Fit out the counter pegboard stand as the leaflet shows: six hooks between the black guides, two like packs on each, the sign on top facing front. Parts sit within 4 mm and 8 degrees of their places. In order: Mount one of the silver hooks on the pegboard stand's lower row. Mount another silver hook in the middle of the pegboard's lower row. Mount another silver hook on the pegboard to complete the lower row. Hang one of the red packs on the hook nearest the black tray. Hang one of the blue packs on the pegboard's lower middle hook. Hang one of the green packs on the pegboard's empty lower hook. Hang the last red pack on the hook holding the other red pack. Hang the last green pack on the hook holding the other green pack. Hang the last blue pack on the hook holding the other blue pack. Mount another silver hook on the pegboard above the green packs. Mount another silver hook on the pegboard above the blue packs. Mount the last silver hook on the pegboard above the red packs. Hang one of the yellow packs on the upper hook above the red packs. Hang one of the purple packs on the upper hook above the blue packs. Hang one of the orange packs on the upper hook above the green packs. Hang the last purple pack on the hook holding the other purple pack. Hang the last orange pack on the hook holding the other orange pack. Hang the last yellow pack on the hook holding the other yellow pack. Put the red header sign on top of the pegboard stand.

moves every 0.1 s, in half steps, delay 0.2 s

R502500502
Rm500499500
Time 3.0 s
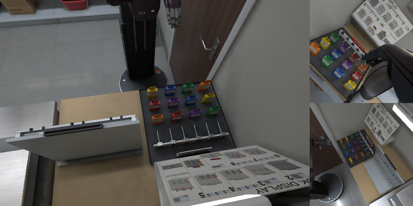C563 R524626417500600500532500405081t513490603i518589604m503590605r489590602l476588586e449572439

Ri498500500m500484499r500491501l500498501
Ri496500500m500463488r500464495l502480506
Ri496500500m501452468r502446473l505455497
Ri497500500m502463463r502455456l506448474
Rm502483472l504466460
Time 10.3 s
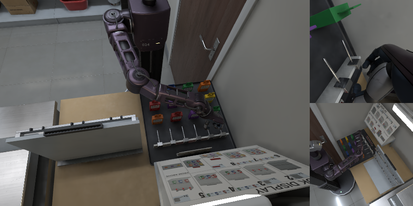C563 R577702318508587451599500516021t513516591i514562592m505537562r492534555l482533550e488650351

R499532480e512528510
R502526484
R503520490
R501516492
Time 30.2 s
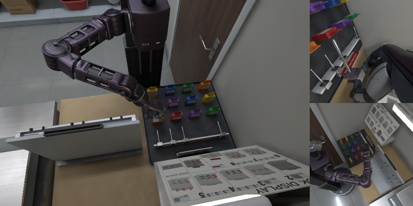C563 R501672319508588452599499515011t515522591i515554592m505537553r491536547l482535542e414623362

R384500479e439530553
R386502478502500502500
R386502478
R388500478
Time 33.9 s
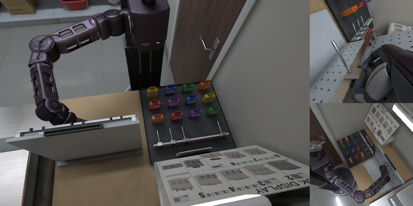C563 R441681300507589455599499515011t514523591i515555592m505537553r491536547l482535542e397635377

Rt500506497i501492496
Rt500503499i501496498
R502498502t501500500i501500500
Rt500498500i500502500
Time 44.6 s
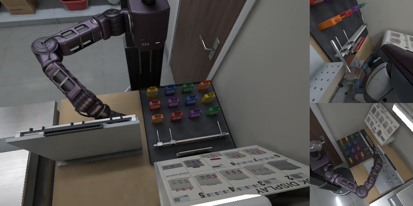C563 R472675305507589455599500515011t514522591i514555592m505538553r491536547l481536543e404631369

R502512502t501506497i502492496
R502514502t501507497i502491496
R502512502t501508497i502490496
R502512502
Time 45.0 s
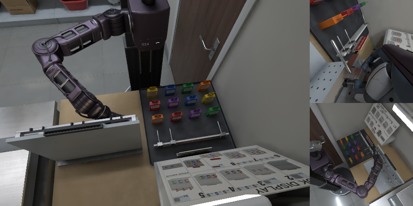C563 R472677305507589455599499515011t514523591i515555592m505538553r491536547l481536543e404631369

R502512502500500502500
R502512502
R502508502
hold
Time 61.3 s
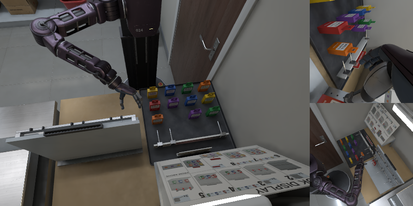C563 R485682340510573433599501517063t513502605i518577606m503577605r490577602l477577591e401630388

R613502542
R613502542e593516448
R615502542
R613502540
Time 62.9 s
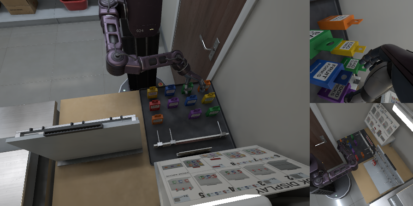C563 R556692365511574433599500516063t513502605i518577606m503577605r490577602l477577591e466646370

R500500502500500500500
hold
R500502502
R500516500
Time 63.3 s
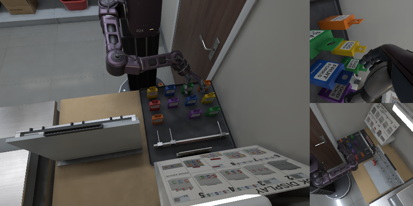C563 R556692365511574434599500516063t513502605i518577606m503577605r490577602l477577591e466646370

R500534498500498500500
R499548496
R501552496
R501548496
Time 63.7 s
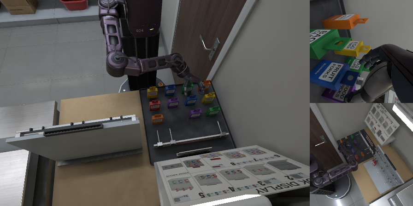C563 R556697364511574434599500517063t513502605i518577606m503577605r490577602l477577591e465650371

R502540498e505520505
R502522500e505510503
hold
hold
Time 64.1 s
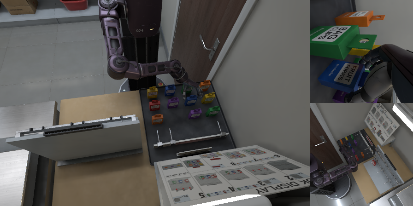C563 R556705363511574434599500517063t513502605i518577606m503577605r490577602l477577591e466655372

Rt500505500i500495500m500495500r500495500l500496501
Rt500510500i500490500l500495501
Rt500505500i500495500m500495500l500495501
R500500502t500504500i500496500m500495500r500495500l499498499
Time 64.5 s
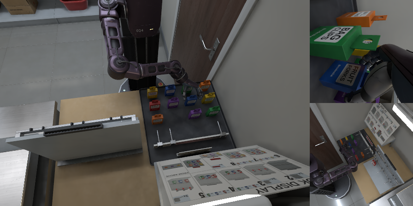C563 R556705363511574434599500517055t513506605i518572606m503574605r490573602l478573592e466655372

Rt500498500i500501500m500495500r500495500
Rt500507500i500497500m500499500r500495500l499499499
Rt501516498i500493499m500498499
Rt501523497i499489499m500496499
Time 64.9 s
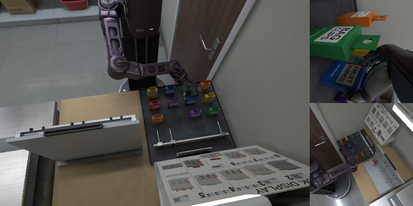C563 R556705363511574434599500517052t513506605i518571606m503570606r490568602l477570592e466655372

Rm500494499l500499500
Rt501521497i499486499m500491499r500497500l500497500
hold
hold
R500478502
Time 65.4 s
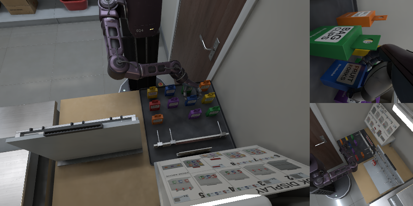C563 R556705363511574434599500517049t513510605i517571605m503571605r490566602l477568592e466655372

R500452502
R500420502
R500400502
R492390499e491414491
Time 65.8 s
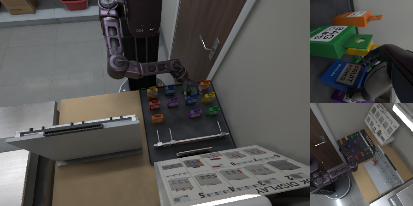C563 R556700363511574434599500517048t513510605i517571605m503571605r490564602l477566592e465650371

R477394493
R445424484
R413458474
R392484467
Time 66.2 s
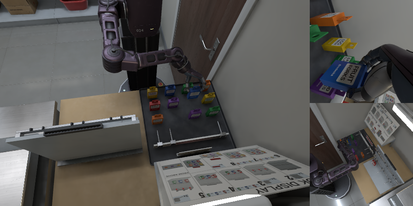C563 R554681362512574434599500517048t513510605i517570605m503571605r490564602l477566592e463637370

R384494464
R384500464e377490518
R384500464
R384500464
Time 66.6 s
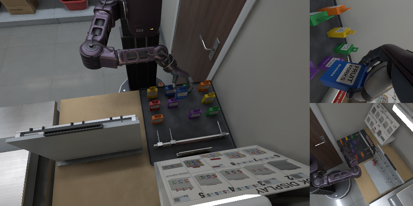C563 R535675356512574434599499517048t513510605i517570605m503571605r490564602l477566592e442633369

R384502464
R384502464
R384504464500502502500
R386508464e414488561
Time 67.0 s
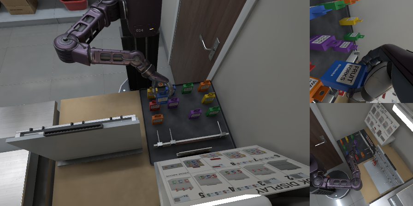C563 R509676348512574434599500517048t513510605i517570605m503571605r490564602l477566592e413632379

R386512466e422490564
R386518466e429496565
R386524468e440502561
R388528468t500521497m501492499
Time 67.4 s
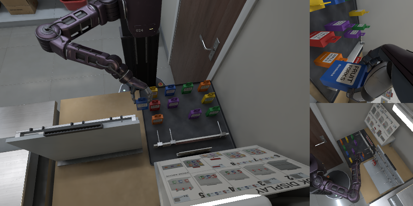C563 R488677342511574434599500517048t513510605i517570605m503571605r490564602l477566592e400630389

R388530468
R386532470
R388530470
R392528469
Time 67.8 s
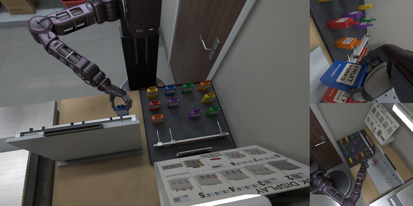C563 R465683335511574434599500516048t512510605i517570605m503571605r490564602l477566592e390632400

R402526468498500500500
R427520468
R455510470
R481504481
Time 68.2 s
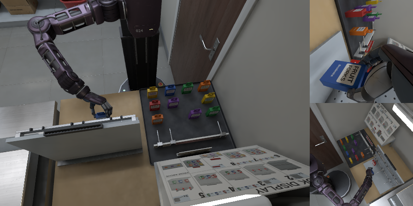C563 R443689329511574434599500516048t512510605i517570605m503571605r490564602l477566592e384639408

hold
hold
R502498502
hold
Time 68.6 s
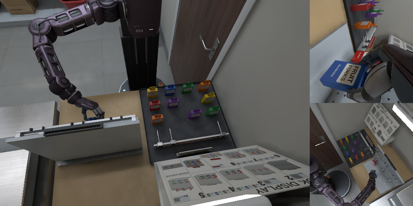C563 R437690325511574433599500516048t512510605i517570605m503571605r490564602l477566592e385640407

R503498495
R506498483e508492485
R508498471502500498500
R509498462t502521496
R510502458500500500500
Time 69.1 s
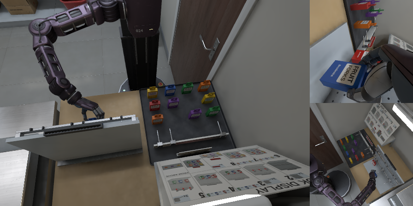C563 R437690324511574434599500516048t512510605i517570605m503571605r490564602l477566592e386640406

R509502454
R509502454
R508504460
R508504473
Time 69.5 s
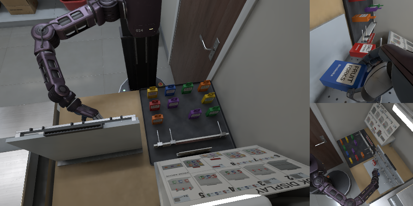C563 R439691314512574434599499516048t513510604i517570605m503571605r490564602l477566592e392640396

R504502487
hold
hold
hold
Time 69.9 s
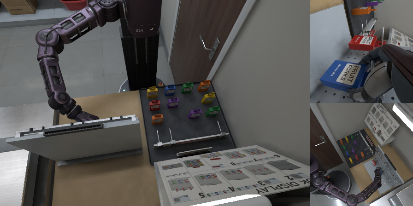C563 R440692309512574434599499516048t513510604i517570605m503571605r490564602l477566592e395642393

Rt501516498i500490499m500494499
Rt500505500i500497500m500498500
Rt500499500i500501500m500501500r500501500l500501500
Rt500497500i500503500m500503500r500504500l500504500
Rt500496500i500505500m500505500r500506500l500505500
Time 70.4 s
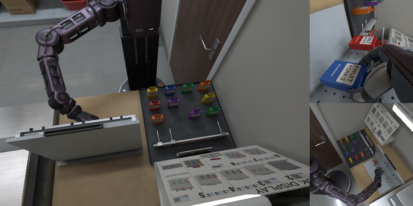C563 R440692309511574434599499516051t513508605i518571605m503572606r490564602l477566592e395642393

Rt500492500i500507500m500507500r500512500l500510499
Rt500494500i500504500m500503500l500508499
Rt500497500i500501500l500506499
hold
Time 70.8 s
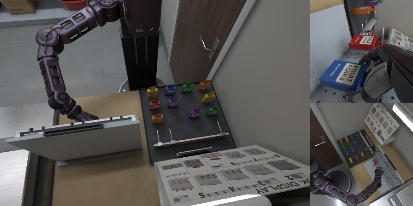C563 R440692309511574434599499516064t513502605i518578606m503578606r490575603l477576591e395642393

Ri500499500
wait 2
R499488518
R495476537
R492466556
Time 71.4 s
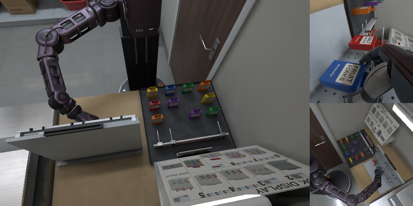C563 R440691309511574434599499516063t513501605i518577606m503577606r490577602l477577591e394641394

R491462566
R497464575
R510468579
R542478567
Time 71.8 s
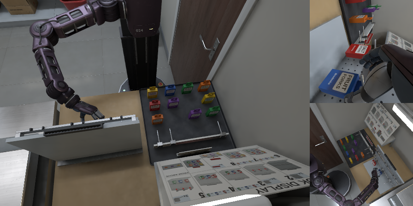C563 R438684322511574433599500516063t513501605i518577606m503577606r490577602l477577591e386638405

R575488546
R603498529
R614500522
R616500521e539462446
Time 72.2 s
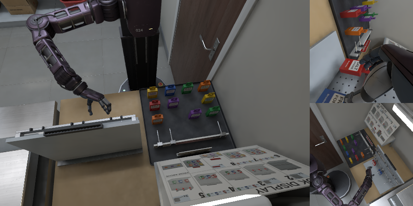C563 R450682332511574433599500516063t513501605i518577606m503577606r490577602l477577591e385637407

R617500523e546454441
R617500525500500500500
R619502525
R619502523
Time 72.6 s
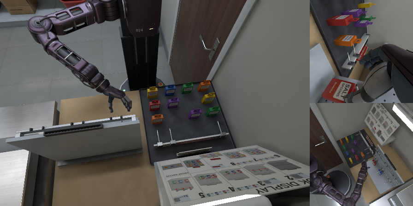C563 R473682336511574434599500516063t513501605i518577606m503577606r490577602l477577591e394630395

R618502521
R618500519
R618500517
R618500517
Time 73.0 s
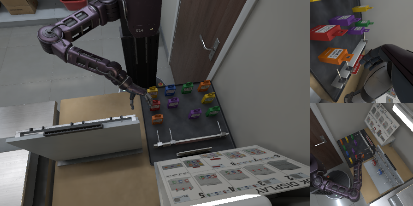C563 R496683339511574434599500516063t513501605i518577606m503577606r490577602l477577591e408633383

R620500517e600514451
R617500515e605508460
R618500517
R616502517
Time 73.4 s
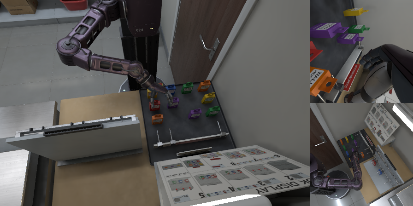C563 R519682342511574434599500516063t513501605i518577606m503577606r490577602l477577591e427635373

R617496515
R617502515
R620502517
R618502517e616502507
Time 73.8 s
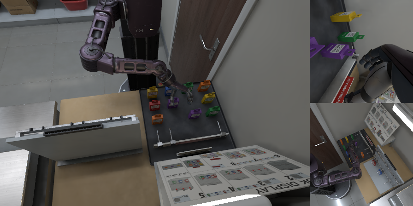C563 R542683344511574434599500516063t513501605i518577606m503577606r490577602l477577591e449638369

R618500517
R617500515
R615502516e610530534
R605514513e605554541
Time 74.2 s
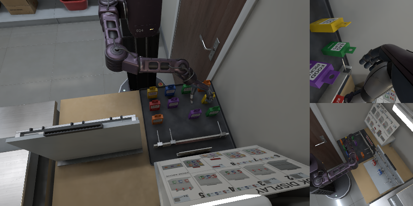C563 R566683347511575434599500516063t513501605i518577606m503577606r490577602l477577591e473639372

R591530511e590554546
R558540508498500500500e558538536
R527538504e531528522
R504526501
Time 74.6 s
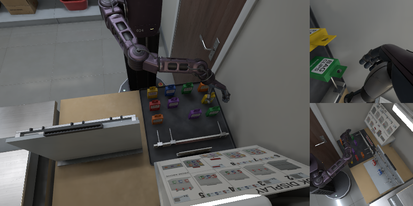C563 R584688349510575434599500515063t513501605i518577606m503577606r490577602l477577591e490647380

hold
hold
hold
hold
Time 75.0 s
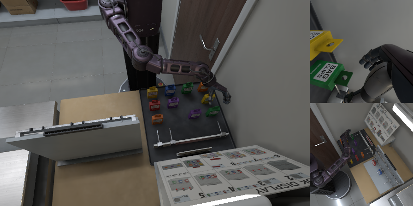C563 R584692349510574434599500516063t513501605i518577606m503577606r490577602l477577591e491649381

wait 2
R498500500
hold
R498500502
hold
R498498502
hold
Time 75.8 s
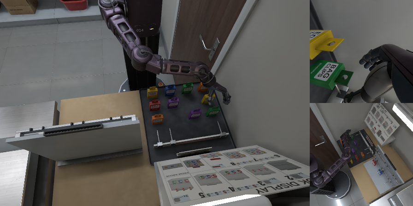C563 R584692349511574434599500516063t513501605i518577606m503577606r490577602l477577591e491650381

R500508500
R500524500500498500500
R500542498e501538508
R499550496e502546512
R499550496
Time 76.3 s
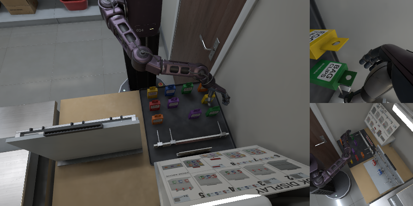C563 R584696349511574434599500516063t513501605i518577606m503577606r490577602l477577591e491653381

R501542496
R502530498
hold
R500504502
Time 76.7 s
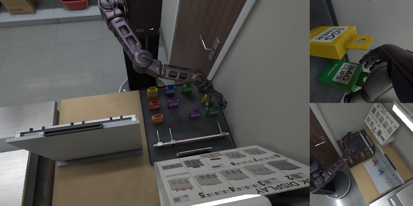C563 R584704347511574434599500517063t513501605i518577606m503577606r490577602l477577591e492658383

hold
Rt500510500i500490500m500490500r500496500l499495501
Rt500505500i500498500m500499499r500495500l499497501
Rt500503500i500497500m500497500r500496500l500497500
